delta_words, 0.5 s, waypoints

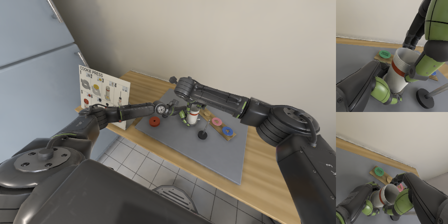R 142 450 406, 1 100 1, 83 -1 56, 59, tips 15 11 124, 24 85 125, 7 84 125, -10 43 56, -22 42 51. L 141 554 411, 66 62 -42, -49 -6 -87, 67, tips 16 -6 125, 24 -85 125, 7 -91 125, -10 -42 56, -22 -42 51. Base. Camera 591, 0 76 65, 100 0 0

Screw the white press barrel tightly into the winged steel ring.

R right 2 up 2 away 1 ccw 53 open 9t500495500i500504500m500504500r500498507l500498506 L right 0 tipaway 0 close 14t502465495i499519498m499519497r500500500l500500500 B500500500
